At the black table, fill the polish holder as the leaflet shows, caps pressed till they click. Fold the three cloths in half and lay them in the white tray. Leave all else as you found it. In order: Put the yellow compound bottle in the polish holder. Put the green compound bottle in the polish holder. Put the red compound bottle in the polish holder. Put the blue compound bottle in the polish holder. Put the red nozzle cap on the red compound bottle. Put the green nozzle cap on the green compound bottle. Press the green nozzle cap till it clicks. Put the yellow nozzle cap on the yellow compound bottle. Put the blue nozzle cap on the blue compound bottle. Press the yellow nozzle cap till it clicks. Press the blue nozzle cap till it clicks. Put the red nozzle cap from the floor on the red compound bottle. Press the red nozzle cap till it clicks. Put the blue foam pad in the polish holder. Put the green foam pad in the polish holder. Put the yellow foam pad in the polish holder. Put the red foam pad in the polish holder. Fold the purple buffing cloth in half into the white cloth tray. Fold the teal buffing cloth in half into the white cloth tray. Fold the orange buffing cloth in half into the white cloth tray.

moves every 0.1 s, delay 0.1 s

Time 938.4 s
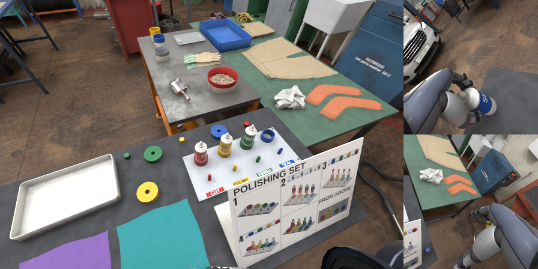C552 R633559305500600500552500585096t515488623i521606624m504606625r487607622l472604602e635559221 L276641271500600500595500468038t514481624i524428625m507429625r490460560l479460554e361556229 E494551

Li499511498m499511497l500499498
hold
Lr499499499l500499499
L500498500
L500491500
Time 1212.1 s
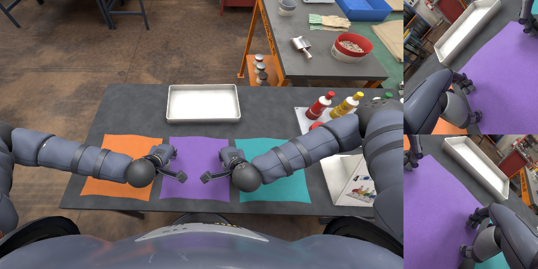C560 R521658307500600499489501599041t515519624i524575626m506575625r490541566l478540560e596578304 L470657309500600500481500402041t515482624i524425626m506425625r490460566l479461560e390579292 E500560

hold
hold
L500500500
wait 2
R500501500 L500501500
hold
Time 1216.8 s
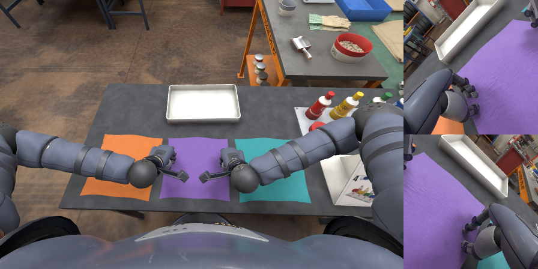C560 R521659308500600500492500600019t515527624i524549625m506573625r490541566l478540560e596580304 L470659310500600500484500401014t515468624i524443625m506434625r490460566l479461560e390581292 E500560

R500503500t504532486i496489494m499483494l501500497 Lt500495500
Ri496488494m499488496r500500497 Lt500495500
R500501500t506519491r500500497l500500498 Lt500494500
R500502500m500492498l500500498 L499503499m500501500
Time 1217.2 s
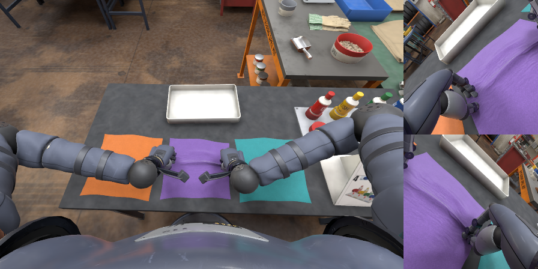C560 R521660307500600500492500600000t513546619i523542623m505558621r490541562l479540557e595581304 L470659310500600500484500401011t515465625i524442626m506434626r490460566l478461560e390581292 E500560

Rt506519491i496489494m500492498r500500497l500500498 Lt501485494i499508497m500508497r500500499l500500499
R501503500t506520490m500491497l500501498 Lt503472487i497515494m500515494r500500497l501500497
Rr500501497l500501498 Lt505465481i496518492m499518492
Rt507521490m500491497l500501498 L500502501t505475486i497514494m499511495r500500497l501499497
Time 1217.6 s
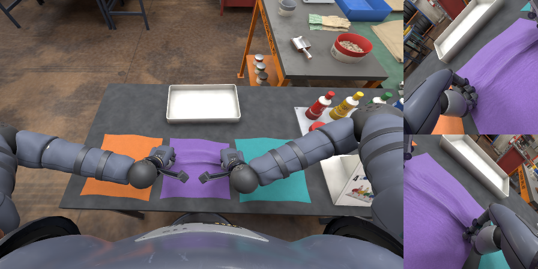C560 R521660308500600500492500600000t512546620i522541622m505557622r490540559l479540554e595581304 L470659309500600500484500401000t515453622i523447624m506442623r490460565l479461559e390581292 E500560

Rl500501498 Lt506477487i499515494r500500497l501500498
Rm500490496r499501499 L499503501l500500498
Rt507522489r499501499l500501499 Li497513494r500500497l500500498
R500502500 Li496507496m500509496l500500498
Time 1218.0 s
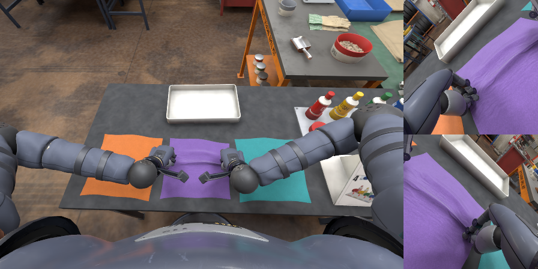C560 R522660308500600500492500600000t512547620i522542622m505557622r490542557l478541552e596581304 L470660310500600500484500401000t515446619i525453622m505444622r490460561l479460555e390581291 E500560

R500500500r500501499 L500500500t500512506i500496503m501497503r500500506l500501505
L499500501t500511506i501497503m501499503
Rm500489495 Lt500509506i500498503m501500503
Lt501505504i500500501m501502502
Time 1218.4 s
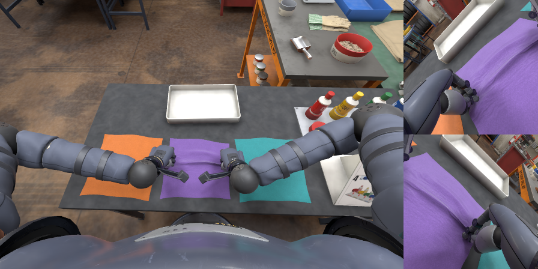C560 R521660307500600500492500600000t512547620i522542623m505558623r490543556l478542551e595581304 L470659310500600500484500401000t514448621i523453624m505443624r490461565l479461558e390581292 E500560

Lt501504502i500501500m501503501
Lm501504500
Lm501505500
Lm500505500
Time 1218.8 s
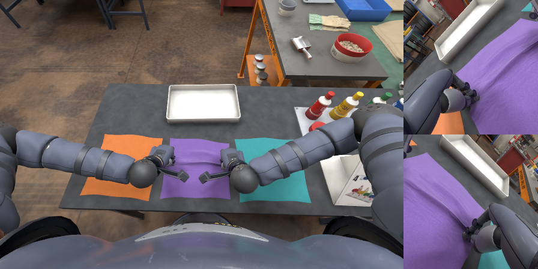C560 R521660307500600500492500600000t512547620i522542623m505558623r490543556l478542551e595581304 L470659310500600500484500401000t515449623i524451625m506445625r490460566l479461560e390581292 E500560

Lm500506500
Lm500506499
Lt500502501i499501500m500505499
Lt502491496i497506497m499508495r500499498l500499499
Lt503479489i495513494m499514491r500500497l501500497
Lt505472483i494517492m498518489r500500497l501500497
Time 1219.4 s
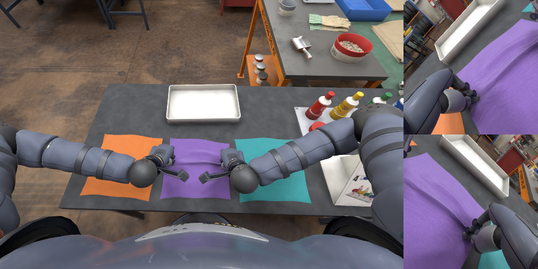C560 R521660307500600500492500600000t512547620i522542623m505558623r490543556l478542551e595581304 L470659310500600500484500401000t514449623i524452625m505447626r490460565l479461559e390581292 E500560

Lt505473484r500500497l501500497
Lt505475485m501517491r500500497l501500497
Lr500500497
Lt504474485r500500497l500500498
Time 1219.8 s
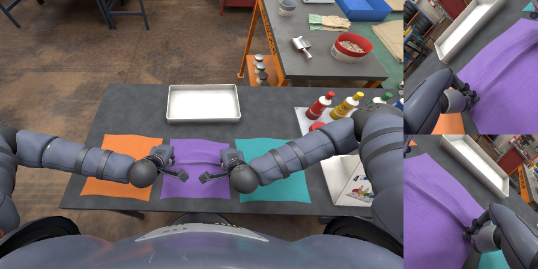C560 R522660307500600500492500600000t512547620i522542623m505558623r490543556l478542551e596581304 L470659310500600500484500401000t515448622i524453625m506449625r491460561l479461555e391581292 E500560

Lr500500497l500500498
Ll500499498
Lr499499498
Ll500499499
Ll500499499
Lr500499499l500499499
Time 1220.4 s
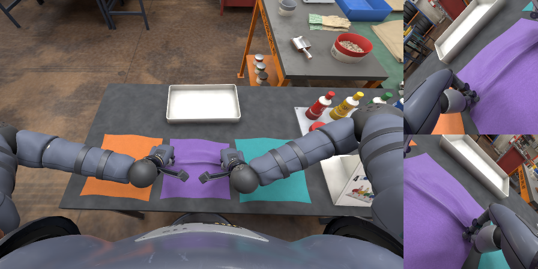C560 R521660307500600500492500600000t512547620i522542623m505558623r490543556l478542551e595581304 L470659310499600500484500401000t515448622i524453625m506449625r490459557l479459552e390581292 E500560

Lr500499499l500499499
Lr500498499
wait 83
L500500500500500500500
hold
hold
hold
L500500500
hold
hold
hold
Rt506521489 Lt504474485
Rt505514493i498496498m500493497r500500502l501499501 L500501499t503483490i497509495m499510493r500500501l500500501
R500500500t504498500i502509502m501500500r500498506l501498505 L501502498t501504499i500494501m500497498r500503503l501502505
Rt503484504i503518503m501506503r500498505 Lt500521502i500485501m501487500r500503507
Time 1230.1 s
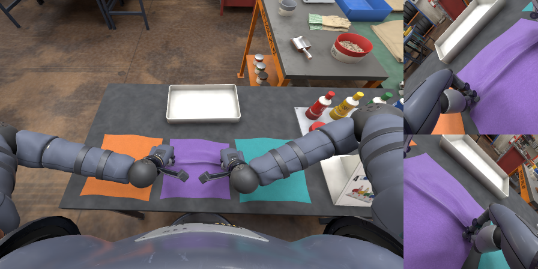C560 R521660307500600500492500600000t512547620i522543623m505558623r490542557l478541552e595581304 L470659310500600500484500401000t515447621i524454624m505449624r490458557l478459552e390581291 E500560

Rt503481504i502521502m501507503r500498507 Lt500524503i500483501m501486501r500501508l501502506
Rt503479504i501521501m500507502l500500502 Lt500523505i501482501m501489502
Rt501489502i500518501m500507502r500500504 Li500484502r500499503l500500503
Rt501492502i500514501l500500502 Lt500507501i499488501m500496501
